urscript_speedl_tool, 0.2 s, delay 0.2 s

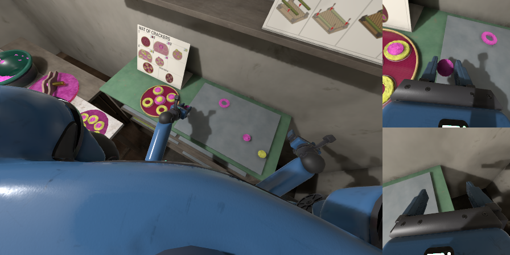R 549 612 222, 52 59 62, 77 0 -64, 94. L -31 694 465, 41 58 70, 87 0 -50, 42. Camera 772, 0 91 42, 100 0 0

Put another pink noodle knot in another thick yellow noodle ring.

speedl(in_tool([0.000, 0.000, 0.000, 0.00, 0.00, 0.00]), a=5) # right
rq_move(0) # right
speedl(in_tool([-0.100, -0.198, -0.103, 0.50, -0.01, -0.35]), a=5) # left
rq_move(144) # left
